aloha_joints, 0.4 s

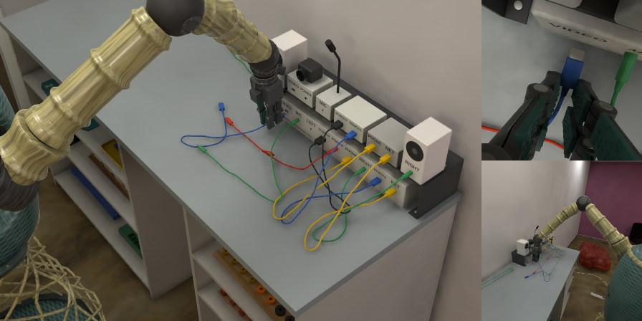R joints 132 17 15 96 -38 -37 30, 822 -244 904, 11 0 -99, -5 -100 0, 15. Torso joints 613. Base. Camera -214 -1402 2202, 45 57 -68, 76 -65 -4
[2.295, 0.289, 0.254, 1.668, -0.661, -0.645, 0.521, 0.14, 0.613, 0.000, 0.000, 0.000]

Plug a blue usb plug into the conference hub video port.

[2.285, 0.285, 0.265, 1.647, -0.656, -0.657, 0.511, 0.00, 0.613, 0.000, 0.000, 0.000]
